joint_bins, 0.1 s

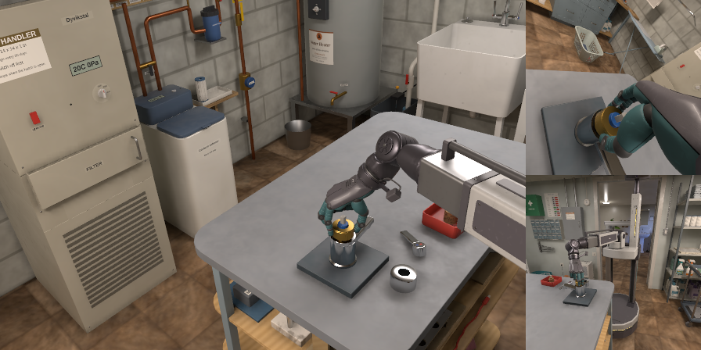R joints 10 89 89 31 -68 -65, 680 -14 997, 3 -4 -100, 68 74 -1, 43, tips 14 19 122, 25 76 123, 6 77 123, -8 30 73, -16 31 64. Torso joints 708. Camera 75 590 1678, 71 -47 -53, -59 -80 -9

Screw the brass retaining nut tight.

121 128 117 98 144 184 77 128 128 128 128 128 128 128 128 128 128 128 127 128 128 127 128
